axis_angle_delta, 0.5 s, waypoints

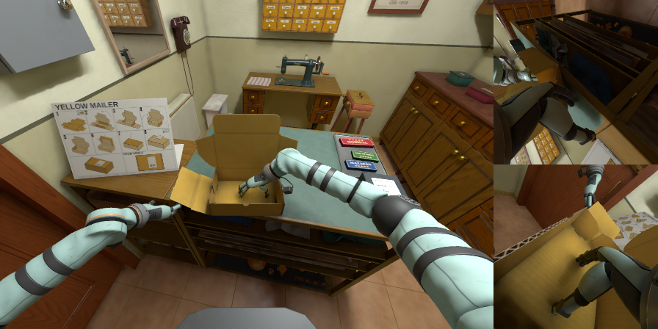R 513 -29 13, 1 3 -100, 4 100 3, 81, tips 13 -7 103, 18 89 104, 3 90 106. L 453 278 50, 81 27 -52, -13 95 29, 59, tips 13 -4 105, 18 -75 105, 4 -75 106. Base. Head 0 40. Camera 113 1 566, 72 0 -70, 0 -100 0

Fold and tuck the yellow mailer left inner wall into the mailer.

right position: -0.1 -0.2 -1.0; rotation: -0.93 0.34 0.13 1.8; gripper: 6.9; thumb: 0.0 0.1 0.0; index: 0.0 0.0 0.0; middle: 0.1 -0.6 0.1
left position: 0.9 -5.1 6.7; rotation: -0.33 0.71 -0.62 17.7; gripper: 5.9; thumb: 0.0 0.0 0.0; index: 0.0 0.0 0.0; middle: 0.0 0.0 0.0
base: 0.0 0.0 0.0
head: 0.1 -0.1
